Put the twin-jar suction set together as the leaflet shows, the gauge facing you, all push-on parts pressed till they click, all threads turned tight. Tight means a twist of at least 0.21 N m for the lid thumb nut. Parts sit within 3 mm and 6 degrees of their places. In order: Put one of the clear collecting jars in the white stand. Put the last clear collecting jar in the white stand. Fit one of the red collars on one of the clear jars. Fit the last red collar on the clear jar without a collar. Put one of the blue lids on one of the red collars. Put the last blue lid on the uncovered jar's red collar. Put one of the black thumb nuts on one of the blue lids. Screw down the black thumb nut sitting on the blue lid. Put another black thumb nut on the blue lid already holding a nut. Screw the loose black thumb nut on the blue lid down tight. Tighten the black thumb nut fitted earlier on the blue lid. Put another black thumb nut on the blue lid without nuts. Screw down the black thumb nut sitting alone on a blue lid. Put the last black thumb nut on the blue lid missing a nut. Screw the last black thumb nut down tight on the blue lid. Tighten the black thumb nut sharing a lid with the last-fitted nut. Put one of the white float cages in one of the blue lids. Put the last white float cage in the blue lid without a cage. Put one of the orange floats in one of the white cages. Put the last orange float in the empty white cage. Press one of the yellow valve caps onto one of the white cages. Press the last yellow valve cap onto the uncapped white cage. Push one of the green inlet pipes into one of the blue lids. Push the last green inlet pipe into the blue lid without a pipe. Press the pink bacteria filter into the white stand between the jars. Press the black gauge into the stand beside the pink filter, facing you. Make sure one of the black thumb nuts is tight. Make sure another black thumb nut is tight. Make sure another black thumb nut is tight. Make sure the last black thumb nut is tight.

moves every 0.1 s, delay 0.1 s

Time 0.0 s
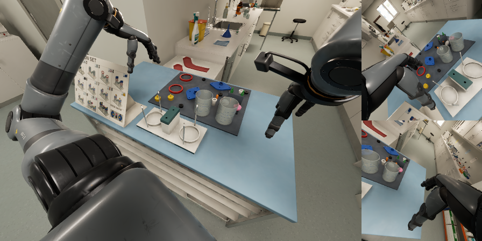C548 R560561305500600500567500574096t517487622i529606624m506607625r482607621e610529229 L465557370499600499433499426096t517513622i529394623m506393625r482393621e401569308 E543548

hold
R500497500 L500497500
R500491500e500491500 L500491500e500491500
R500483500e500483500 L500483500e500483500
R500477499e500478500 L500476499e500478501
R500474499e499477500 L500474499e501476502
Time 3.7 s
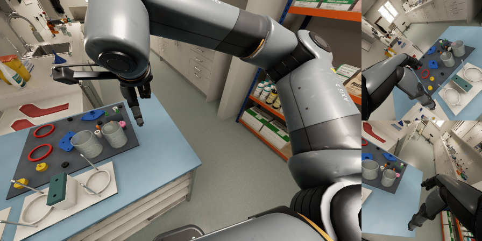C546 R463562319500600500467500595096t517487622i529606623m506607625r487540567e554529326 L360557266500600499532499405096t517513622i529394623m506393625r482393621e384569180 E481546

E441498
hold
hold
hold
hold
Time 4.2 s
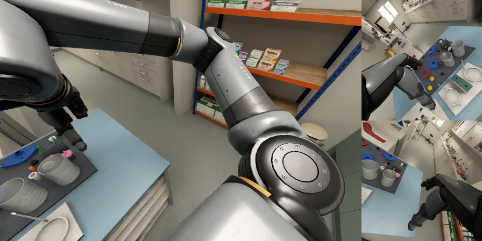C546 R436562302500600500438500579096t517487622i529606623m506607625r487540567e519530338 L356558218501600499562499421096t517513622i529394623m506393625r482393621e407570145 E462545

hold
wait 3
R497499500499501502500
R493498499497503506500
R489497499494505509500e503498500
R485496499492507512500e504496500
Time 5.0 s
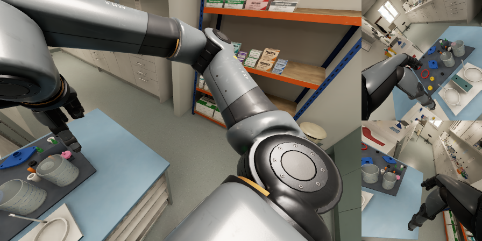C546 R433561301494600497440499580096t517487622i529606623m506607625r487540567e519530339 L356558218501600499562499421096t517513622i529394623m506393625r482393621e407570144 E462545

R482494499490509515500e504498500
R479491498488510518500e505499501
R476488498485512521500e506498501
R474485499481513523500e507498501
R473481499478513524500e508498501
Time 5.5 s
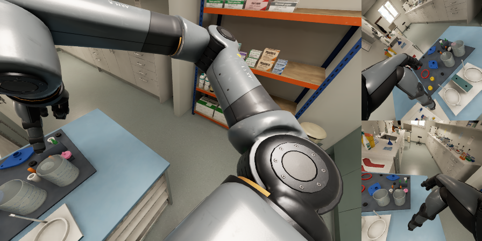C546 R420557299461589478457503590096t517487622i529606623m506607625r487540567e521529339 L356558218501600499562499421096t517513622i529394623m506393625r482393621e407570144 E462545

R473477500476513525500e509497501
R474474500473513526500e509497501
R476470501470512527500e510498501
R480467502467511527500e511498501
R483466503464509526500e511498501
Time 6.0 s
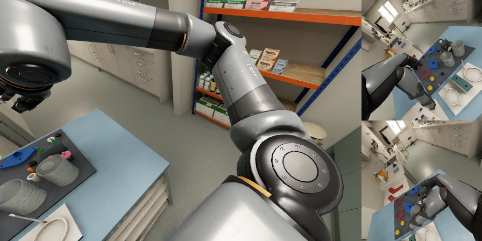C546 R405541299420543458471533590096t517487622i529606623m506607625r487540567e525527339 L356558218501600499562499421096t517513622i529394623m506393625r482393621e407569144 E462545

R487465504463506525500e510497500
R490464505461504524500e510497500
R494464506461501522500e510498500
R498465506461498520500e510498500
R502467507461496517500e510498500
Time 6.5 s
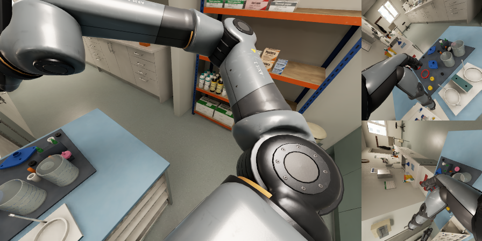C546 R398519301413474459454571553096t517487622i529606623m506607625r487540567e530525339 L356558218501600499562499421096t517513622i529394623m506393625r482393621e407569144 E462545

R505470506462494515500e510498500
R507473506464491514500e509499500
R508476504467489512500e509498500
R509478504469488509500e508498499
R510480503472487508500e508498499
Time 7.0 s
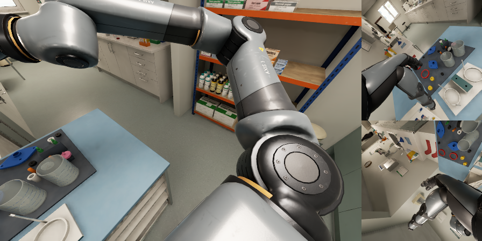C546 R402503304429432481432573492096t517487622i529606623m506607625r487540567e535525339 L356558218501600499562499421096t517513622i529394623m506393625r482393621e407570144 E462545

R510483504475487507500e507498499
R509486502479487505500e506499500
R508489501482488503500e505500500
R508491501485490503500e505500500
R507493501488492502500e504498499
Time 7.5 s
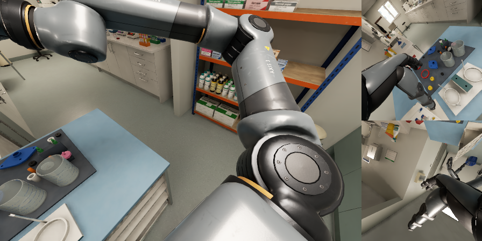C546 R407494306439421497433554449096t517487622i529606623m506607625r487540567e539524339 L356558218501600499562499421096t517513622i529394623m506393625r482393621e407570144 E462545

R505495500492494502500e502500500
R503496500495496501500e501500500
hold
R501500500500499500500
R500500499
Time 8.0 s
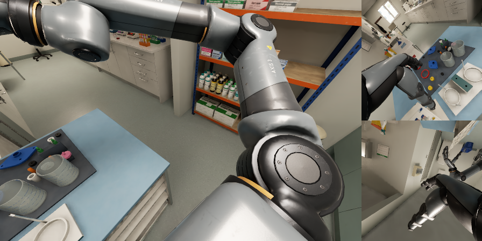C546 R409492307440420501437546438096t517487622i529606623m506607625r487540567e540523338 L356558218501600499562499421096t517513622i529394623m506393625r482393621e407570144 E462545

hold
R500500500
R501500500499500500500
R501501502498500500500
R502502504496500501500
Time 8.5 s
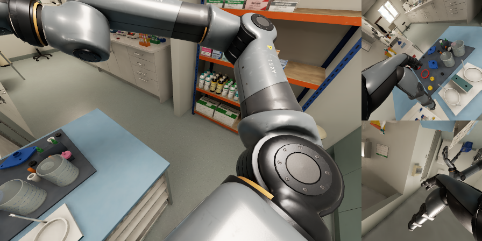C546 R409492307440420502437545437096t517487622i529606623m506607625r487540567e540523338 L356558218501600499562499421096t517513622i529394623m506393625r482393621e407570144 E462545

R503502506493499501500
R505503510490499501500
R507504515488499502500e505511503
R508505520485500502500e507515504
R509506525482501503500e507520505
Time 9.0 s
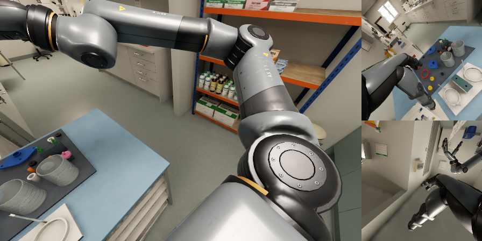C546 R412494313442420515437532429096t517487622i529606623m506607625r487540567e541528340 L356558218501600499562499421096t517513622i529394623m506393625r482393621e407570144 E462545

R511508532479502503500
R513511540477504503500
R514516548475507503500
R516521556473509503500e512530502
R519529562471512503500e515531501
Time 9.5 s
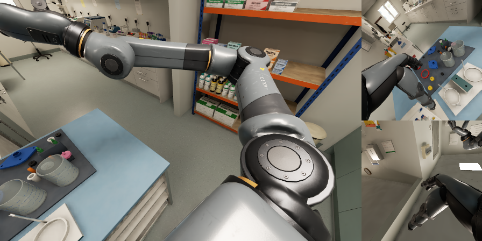C546 R419500335448432552431498428096t517487622i529606623m506607625r487540567e547540342 L356558218501600499562499421096t517513622i529394623m506393625r482393621e407570144 E462545

R522539567470514501500e516532499
R526549571469516498500e517531497
R531561571469518496500e521530494
R535572567469519494500e521529492
R538580561468520492500e520526491
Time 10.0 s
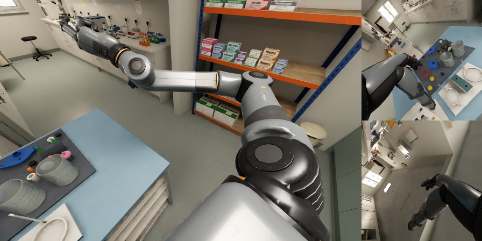C546 R433528374468476592413468462096t517487622i529606623m506607625r487540567e556557341 L356557218501600499562499421096t517513622i529394623m506393625r482393621e407570144 E462545

R539580552466520493500e515527491
R536570542464519499500e505527493
R528557532462520506500e494528496
R519547522459520512500e482529498
R511543511458520514500e476530498
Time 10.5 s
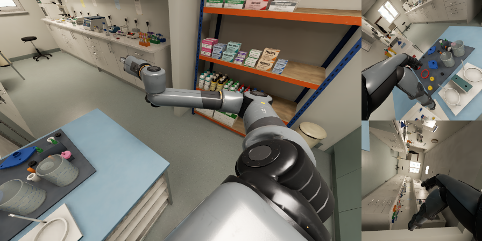C546 R453567398501542591409462518096t517487622i529606623m506607625r487540567e562571337 L356557218501600499562499421096t517513622i529394623m506393625r482393621e407569144 E462545

R505541500459518513500e473528497
R501540491460516511500e472527495
R497535483462513510500e472524494
R493529478466510508500e474520494
R491520477472507506500e477515495
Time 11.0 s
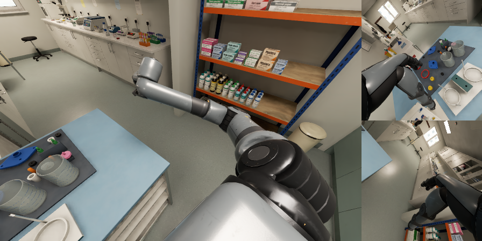C546 R455591393506593536429478567096t517487622i529606623m506607625r487540567e549587334 L356558218501600499562499421096t517513622i529394623m506393625r482393621e407570144 E462545

R490512479477505505500e480510496
R492507483483504503500e483507497
R494504487488503502500e487505497
R496502492492501502500
hold
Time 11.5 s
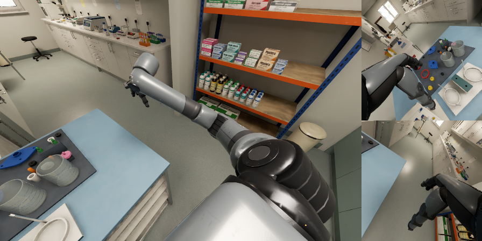C546 R450597382500600502436499576096t517487622i529606623m506607625r487540567e539592332 L356558218501600499562499421096t517513622i529394623m506393625r482393621e407570144 E462545

R500500499
hold
R500500500
hold
R500508500
R500520500
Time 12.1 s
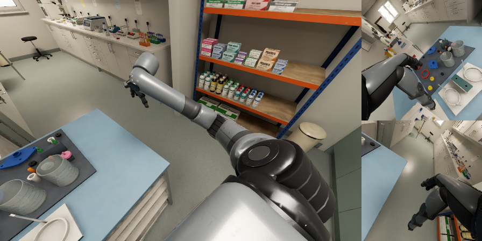C546 R450597382500600500435500576096t517487622i529606623m506607625r487540567e538593332 L356558218501600499562499421096t517513622i529394623m506393625r482393621e407570144 E462545

R500530500500501499500
R501534501
R500530500
R501523500
R501514500
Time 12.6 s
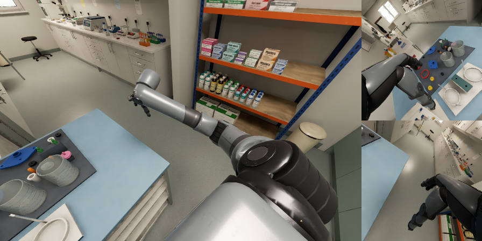C546 R450613382501600500436500577096t517487622i529606623m506607625r487540567e541598328 L356558218501600499562499421096t517513622i529394623m506393625r482393621e407570144 E462545

hold
hold
hold
B500500504
B500500512
B500500524
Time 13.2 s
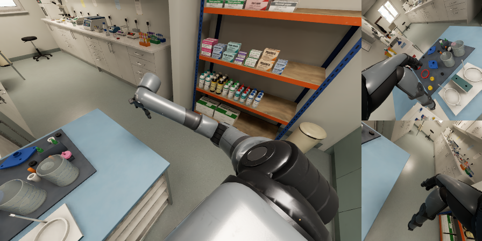C546 R450615382501600500436500577096t517487622i529606623m506607625r487540567e542599327 L356558218501600499562499421096t517513622i529394623m506393625r482393621e407570144 E462545

R498500499 B500500536
L499500498 B500500546
B500500554
R499499499 L500500498 B500500561
B500500567
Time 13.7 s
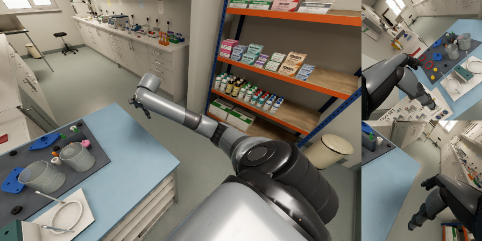C546 R450615382501600500436500577096t517487622i529606623m506607625r487540567e541599327 L356558218501600499562499422096t517513622i529394623m506393625r482393621e407570144 E462545

B500500573
B500500577
L500500499 B500500579
R499499499 B500500579
B500500578
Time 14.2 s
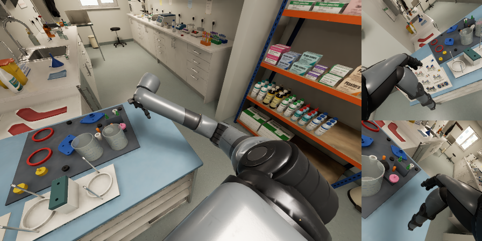C546 R450615382501600500436500577096t517487622i529606623m506607625r487540567e541599327 L356558217501600499562499421096t517513622i529394623m506393625r482393621e407570144 E462545

B500500576
R501500500 B500500571
B500500565
B500500557
R501500501 B500500549
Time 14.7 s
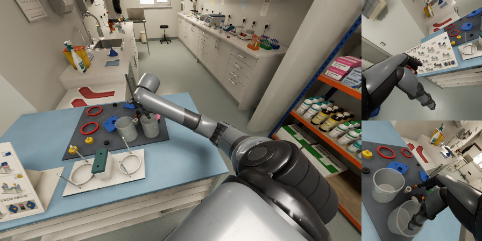C546 R449615382501600500436500577096t517487622i529606623m506607625r487540567e541599327 L356558217501600499562499421096t517513622i529394623m506393625r482393621e407570144 E462545

R502500501 L501500501 B500500540
B500500529
L501499502 B500500518
B500500508
R502501501 L500500502
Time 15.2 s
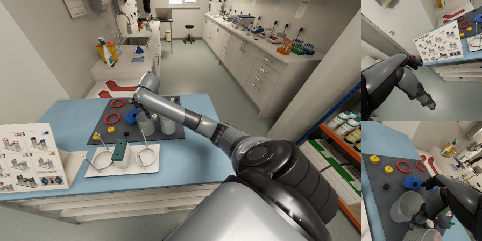C546 R450615382501600500436500577096t517487622i529606623m506607625r487540567e541599327 L356558218501600499562499421096t517513622i529394623m506393625r482393621e407570145 E462545

hold
hold
hold
R501508495
R502516492500500501500
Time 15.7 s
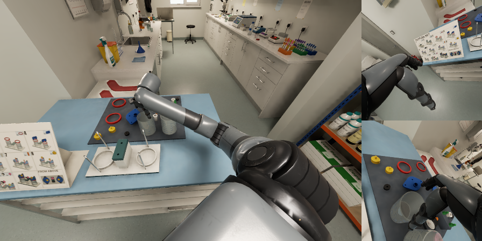C546 R450615382501600500436500577096t517487622i529606623m506607625r487540567e542599327 L356558218501600499562499421096t517513622i529394623m506393625r482393621e407570144 E462545

R502519494
R501518498
R500516500
R500513500
R500507500
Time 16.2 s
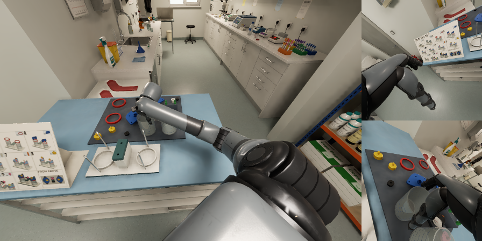C546 R450624380500600500436500577096t517487622i529606623m506607625r487540567e544603324 L356558218501600499562499421096t517513622i529394623m506393625r482393621e407570144 E462545

hold
hold
Rt500503501i500498501m500497500
Rt500505501i500499500m500495500
Rm500495500
Rt500504501i500501500m500495500
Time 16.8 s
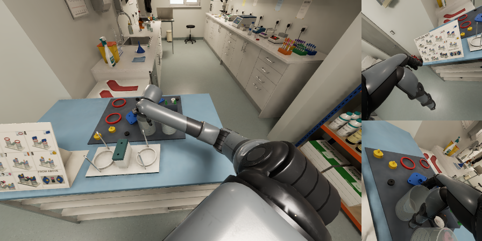C546 R450626380500600500436500577096t517491623i529605624m506604625r487540567e544603323 L356558218501600499562499421096t517513622i529394623m506393625r482393621e407570144 E462545

Rt500507501m500495500
Rm500499500
hold
Rt500503500m500501500
Rt500503499
Rt500499500i500496501
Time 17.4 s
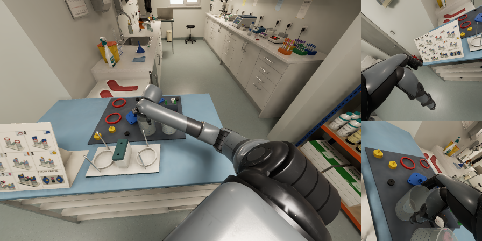C546 R451626380500600500436500577088t517499624i529606623m506602624r487540567e544603323 L356558218501600499562499421096t517513622i529394623m506393625r482393621e407570144 E462545

Rt500505501i499492503m500495501r500500499
Rt500513502i499489503m500491501r500500497
Rt500520501i499488503m500489500
Rr500500497
R500497500t501520501r500500497
R500484500m500490500r500500497
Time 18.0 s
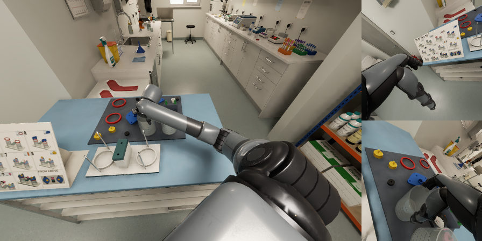C546 R450626380500600500436500577084t517500624i529601625m506599625r487540564e544603323 L356558218501600499562499421096t517513622i529394623m506393625r482393621e407570144 E462545

R500468500r500500497
R499455499r500500497
R498448498
R497446497r500501497
R496445496
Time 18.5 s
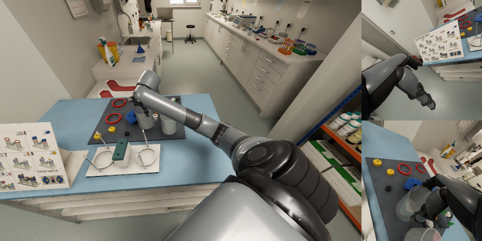C546 R450608379500600500436500577083t517500624i528601625m506599625r487540560e541598328 L356558218501600499562499421096t517513622i529394623m506393625r482393621e407570144 E462545

R495446494
R493445492r500501499
R491446490
R489447489
R486448486
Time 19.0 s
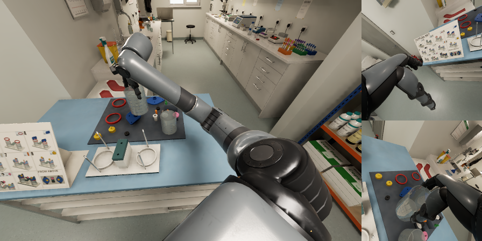C546 R447579376500600500436500577083t517500624i528601625m506599625r487542557e530586335 L356558218501600499562499421096t517513622i529394623m506393625r482393621e407570144 E462545

R484449483e475465509
R480452480e482458510
R478456477e488451510
R474463472e488453506
R469472467e487455502
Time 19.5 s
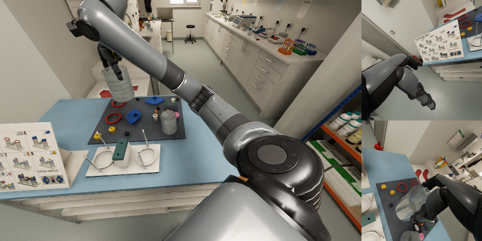C546 R437553366500600500436500577083t517500624i528601625m506599625r487542557e519565340 L356558218501600499562499422096t517513622i529394623m506393625r482393621e407570144 E462545

R465488464e487463500
R465503464e482482496
R467520466e478502493
R471532470e482513493
R476541476e487519494
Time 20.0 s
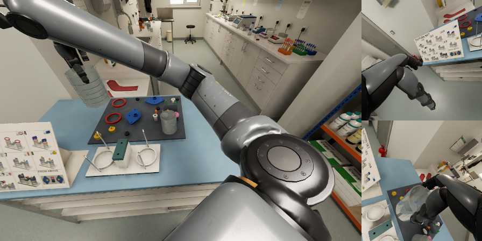C546 R419549348501600500436500577083t517500624i528601625m506599625r487542557e510551339 L356558218501600499562499422096t517513622i529394623m506393625r482393621e407570145 E462545

R481546480t503520501i500491502r500501499e492522495
R485549483500501500500e495524495
R488551486e499523496
R490552489
R492552492
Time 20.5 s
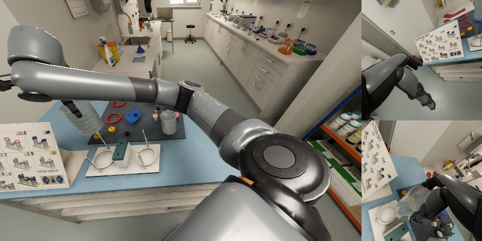C546 R409575337501600500437500578083t518500624i528600625m506599625r486543556e506563336 L356558218501600499562499421096t517513622i529394623m506393625r482393621e407570144 E462545

R494553493
R496553495t500520501i500492502
R497553498
R498548498
R499539499
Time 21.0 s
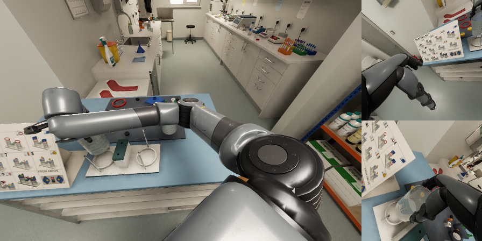C546 R405604333501600500437500578084t518500624i529601625m506599625r486543556e508577333 L356558218501600499562499421096t517513622i529394623m506393625r482393621e407570144 E462545

R500529499
R501516499
R501505500
hold
hold
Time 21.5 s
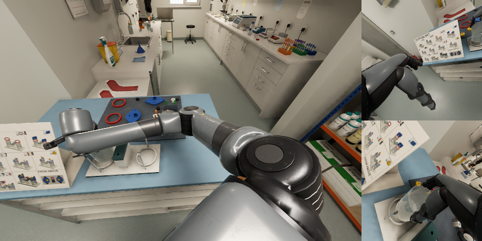C546 R405617333500600500437500578084t517500624i529601625m506599625r486543556e510583331 L356558218501600499562499421096t517513622i529394623m506393625r482393621e407570144 E462545

R500500499
R499501497
R499501495
R499501495
R499502496
R499502496500500501500
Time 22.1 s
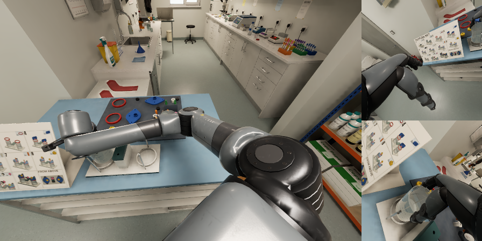C546 R404618331500600500437500577084t517500624i529601625m506599625r486543556e509583330 L356558218501600499562499421096t517513622i529394623m506393625r482393621e407570144 E462545

R500502496
R500503496
R500504498
R500504499
R500504500
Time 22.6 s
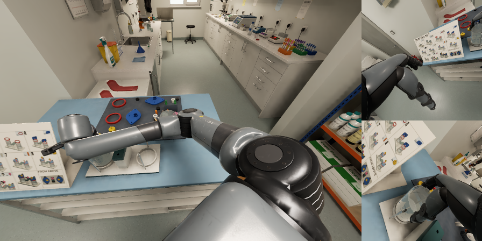C546 R404620329499600500437500578084t517500624i529601625m506599625r486543556e509584330 L356558218501600499562499421096t517513622i529394623m506393625r482393621e407570144 E462545

R500504500
R500504500
R500505499
R500505499
R501504500
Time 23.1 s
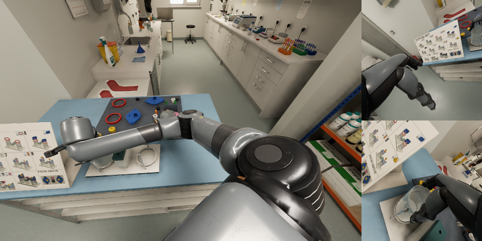C546 R404623329499600500437500578084t517500624i529601625m506599625r486543556e509585329 L356558218501600499562499421096t517513622i529394623m506393625r482393621e407570144 E462545

R501504500
R500505500
R500504500
R500499500
hold
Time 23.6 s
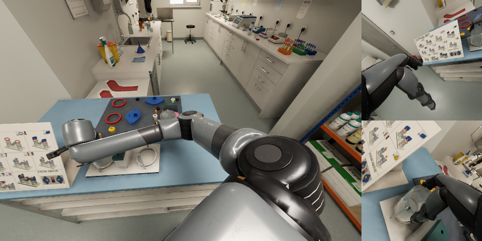C546 R404625330499600500437499578084t516500624i529601625m506599625r486543556e509586329 L356558218500600499562499421096t517513622i529394623m506393625r482393621e407570144 E462545

hold
hold
hold
hold
R500500499t501512501i500495501m500494501
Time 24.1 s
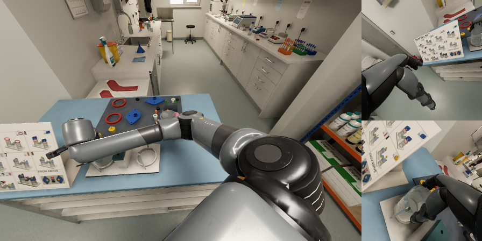C546 R404624330499600500437500578084t516500624i529601625m506599625r486543556e509586329 L356558218501600499562499421096t517513622i529394623m506393625r482393621e407570144 E462545

Rt500502500i500499500m500499500
Rt500499500i500501500m500501500
Rt500498500i500502500m500501500
Rt500498501i500502500m500502500
Rt500498500i500501500m500503500
Rt501492498i500502499m500506500r500499503
Rr500498506
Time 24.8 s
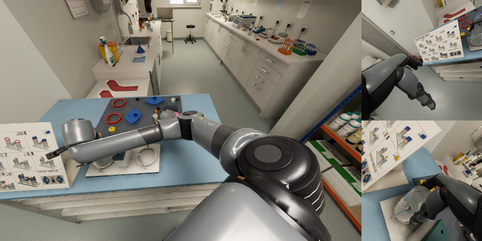C546 R404624329499600500437499578090t516496624i529604624m506602625r486543556e509586329 L356558218501600499562499421096t517513622i529394623m506393625r482393621e407570144 E462545

Rt501493498i500502499r500498508
Rr500498506
Ri500504499r500499505
Rt500499500
Rt500499500i500504499
